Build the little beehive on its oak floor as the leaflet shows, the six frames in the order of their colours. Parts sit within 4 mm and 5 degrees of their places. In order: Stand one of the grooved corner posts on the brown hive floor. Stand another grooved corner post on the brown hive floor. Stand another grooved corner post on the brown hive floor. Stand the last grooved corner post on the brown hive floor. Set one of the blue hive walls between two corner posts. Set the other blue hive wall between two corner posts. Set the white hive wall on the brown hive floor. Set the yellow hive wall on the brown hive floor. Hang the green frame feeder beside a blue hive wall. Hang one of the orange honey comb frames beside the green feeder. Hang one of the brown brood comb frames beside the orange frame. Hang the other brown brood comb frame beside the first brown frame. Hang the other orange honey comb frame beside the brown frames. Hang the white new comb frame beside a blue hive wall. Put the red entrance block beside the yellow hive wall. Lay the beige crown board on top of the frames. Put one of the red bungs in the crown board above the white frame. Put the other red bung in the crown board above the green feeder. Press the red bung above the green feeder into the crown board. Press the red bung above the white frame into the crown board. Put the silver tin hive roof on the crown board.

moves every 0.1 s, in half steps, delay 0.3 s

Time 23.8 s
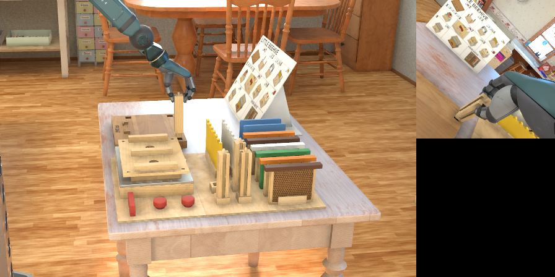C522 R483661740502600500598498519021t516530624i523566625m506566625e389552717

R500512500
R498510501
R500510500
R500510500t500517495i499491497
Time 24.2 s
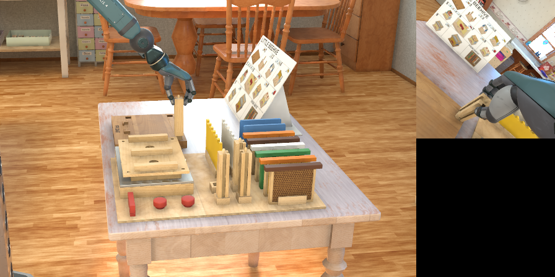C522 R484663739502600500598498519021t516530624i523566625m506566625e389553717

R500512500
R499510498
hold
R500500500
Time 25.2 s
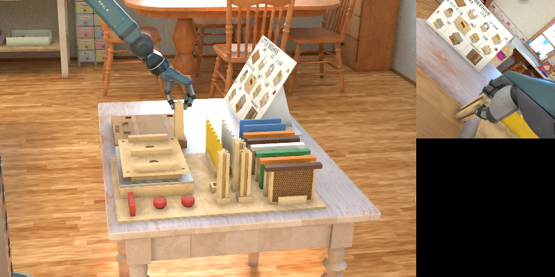C522 R483667739502600500598498519021t515530624i523565625m506566625e391555717

Rt500493500i500507500m500507500
Rt500492500i500507500m500506500
Rt500495500i500503500m500503500
hold
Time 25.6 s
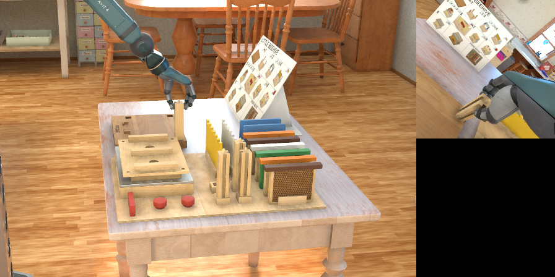C522 R483667739502600500598498519027t515527625i524568625m506569625e391555717

R500494500
R500480500
R500462500
R498446501
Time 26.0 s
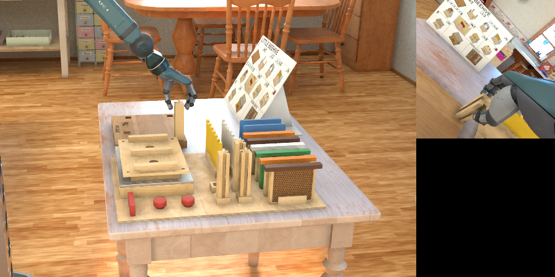C522 R483666739502600500598498519037t515521625i524573625m506573625e391555717

R508438497
R527440490500502500500
R554454480499504503500
R576480470499508503500
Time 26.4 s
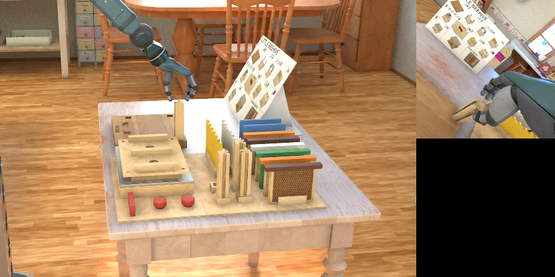C522 R483658739502600500598498519037t515521625i524573625m506573625e388551717

R588500463499508503500
R593506460501508502500
R574504464500508500500
R538502481
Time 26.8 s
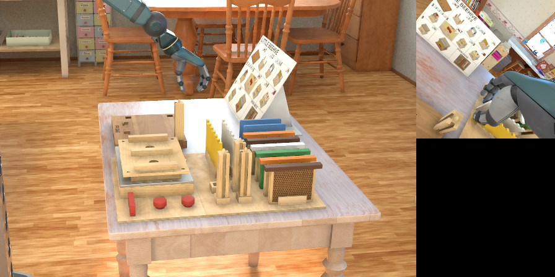C522 R496650735501600500599499516037t515521625i524573625m506573625e390553715

hold
hold
hold
R502500499 B498500500
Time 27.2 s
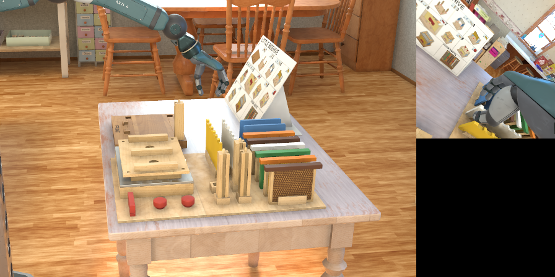C522 R508651729499600500599501512037t515521625i524573625m506573625e397570712

B491500501
B481500503
B470500505
B459500506
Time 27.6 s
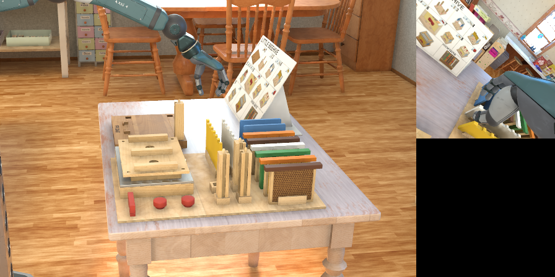C522 R508651729500600500599500512037t515521625i524573625m506573625e397569712

B450500507
B444500508
B438499509
B434499509
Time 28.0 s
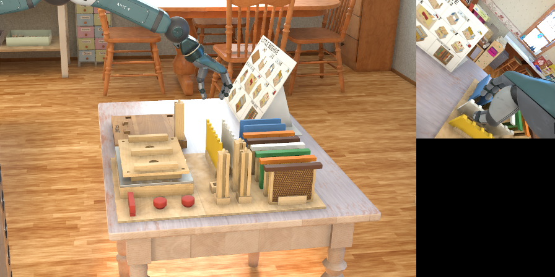C522 R511651717500600500599500513037t515521625i524573625m506573625e399569701

B431499508
B431500507
B432500509
B435499509
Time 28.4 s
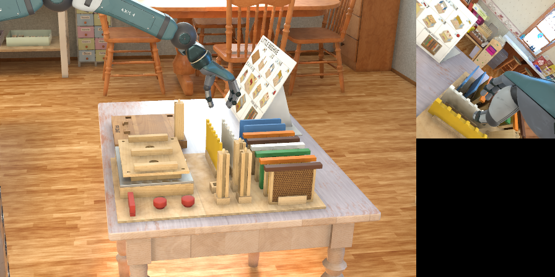C522 R517651697500600500599500516037t515521625i524573625m506573625e405569679

B441499509
B447500506
B454500505
B464500505
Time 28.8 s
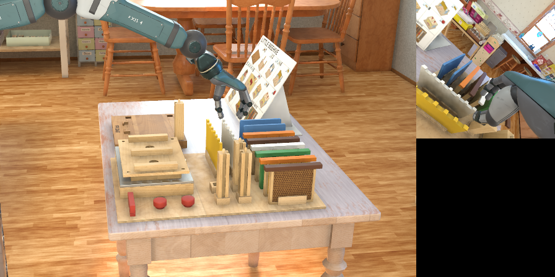C522 R523651674500600500598500518037t515521625i524573625m506573625e413569653

B475500504
B485500502
hold
hold
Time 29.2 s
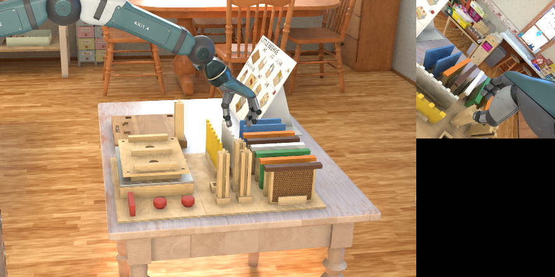C522 R528651659500600500598500519037t515521625i524573625m506573625e418569635

hold
hold
hold
R501528497
